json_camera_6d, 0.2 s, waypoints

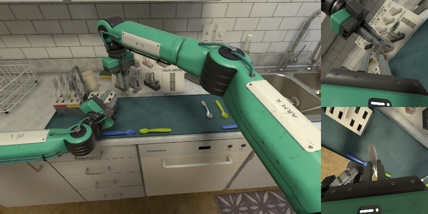R -154 -97 621, 1 75 66, 70 -48 53, 13. L -192 -43 577, 17 -65 74, 49 70 51, 25. Base. Head -3 41. Camera 1445, 0 -75 -66
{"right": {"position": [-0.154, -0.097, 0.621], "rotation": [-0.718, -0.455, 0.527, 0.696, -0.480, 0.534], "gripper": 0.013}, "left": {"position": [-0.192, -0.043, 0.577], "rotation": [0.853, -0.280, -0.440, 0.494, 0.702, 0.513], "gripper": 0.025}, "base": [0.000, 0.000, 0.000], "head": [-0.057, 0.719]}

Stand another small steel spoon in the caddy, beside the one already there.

{"right": {"position": [-0.160, -0.096, 0.620], "rotation": [-0.731, -0.448, 0.514, 0.682, -0.487, 0.546], "gripper": 0.003}, "left": {"position": [-0.168, -0.038, 0.566], "rotation": [0.910, -0.033, -0.413, 0.290, 0.761, 0.580], "gripper": 0.025}, "base": [0.000, 0.000, 0.000], "head": [-0.056, 0.719]}
